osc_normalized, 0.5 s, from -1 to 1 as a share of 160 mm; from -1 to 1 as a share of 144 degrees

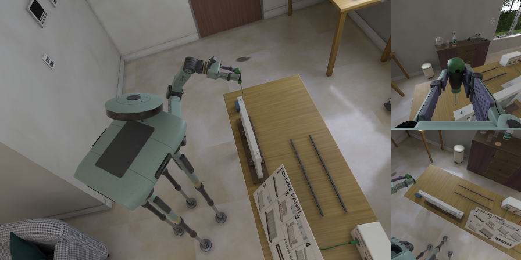R 596 -248 1247, 28 -91 -31, -96 -27 -6, 32. Base. Camera -255 -758 2170, 40 47 -79, 47 -84 -26

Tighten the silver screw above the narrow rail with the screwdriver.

[-0.049, -0.013, -0.013, 0.004, 0.010, 0.197, 1.00, 0.000, 0.000, 0.000]
